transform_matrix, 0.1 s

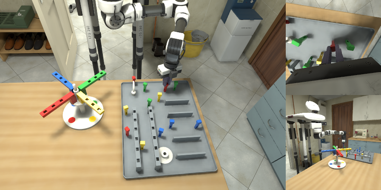R 537 259 75, 1 0 -100, -34 94 0, 14. Base. Camera 1158 36 761, -62 11 -78, 10 99 5
matrix: -0.941 -0.339 0.011 0.537 -0.339 0.941 0.002 0.259 -0.011 -0.002 -1.000 0.075; gripper: 0.014
base: 0.000 0.000 0.000

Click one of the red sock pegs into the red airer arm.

matrix: -0.942 -0.335 0.012 0.538 -0.335 0.942 0.003 0.256 -0.012 -0.001 -1.000 0.096; gripper: 0.000
